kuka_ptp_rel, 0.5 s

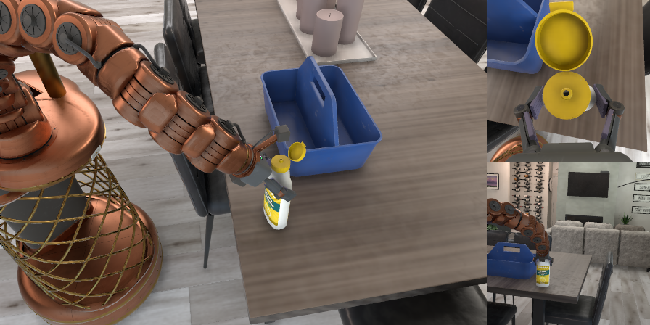R joints 18 14 -21 17 -98 -17 -85, 727 235 140, 37 56 -74, 83 -56 0, 78. Torso joints 504. Camera 954 -223 753, -39 55 -74, 81 58 0

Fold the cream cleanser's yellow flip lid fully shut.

PTP_REL {A1 -0.01, A2 0.06, A3 0.02, A4 -0.02, A5 0.03, A6 0.02, A7 -0.05}
GRIP(95.5)
